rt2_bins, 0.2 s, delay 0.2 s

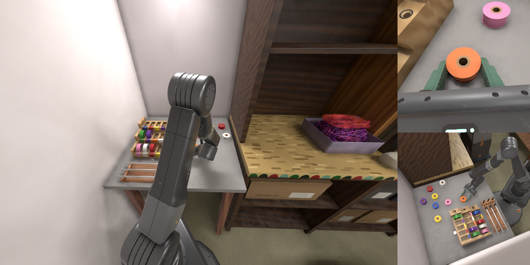R 443 -386 13, 80 -15 -57, -19 -98 -1, 55. Base. Camera -97 -51 618, 66 -45 -60, -56 -83 0

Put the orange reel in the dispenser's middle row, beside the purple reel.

0 129 129 144 149 134 116 139 128 128 128
